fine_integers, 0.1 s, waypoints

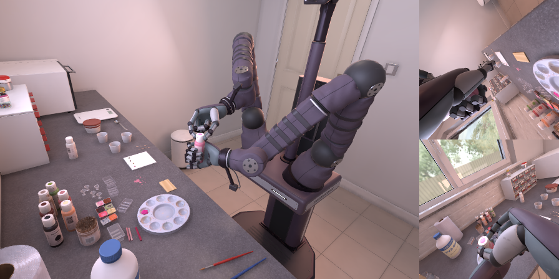R 513 -20 248, 68 54 -50, 63 -78 1, 7, tips 20 25 140, 14 58 137, 7 37 65, -9 37 58, -23 36 52. L 590 -42 164, 91 -40 -8, 41 90 14, 0, tips 73 -108 89, 21 -29 64, 6 -25 56, -11 -23 53, -26 -28 68. Camera 910 514 594, -56 -68 -47, -79 61 5
51342,-1990,24823,-23317,-8302,-13443,710,2025,2528,13957,1432,5758,13669,660,3719,6532,-896,3659,5785,-2313,3604,5164,59036,-4222,16382,4497,15960,-2085,0,7296,-10807,8923,2120,-2875,6444,563,-2531,5557,-1092,-2323,5303,-2575,-2798,6780

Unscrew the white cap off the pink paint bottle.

51190,-1873,24917,-22441,-9388,-12928,0,2069,7046,11806,2155,1927,11623,659,3722,6523,-895,3667,5787,-2317,3610,5166,58449,-5392,16294,5826,15604,-3346,0,7128,-10903,8924,2225,-3249,6023,555,-3038,5500,-1078,-2644,4873,-2587,-2918,6470
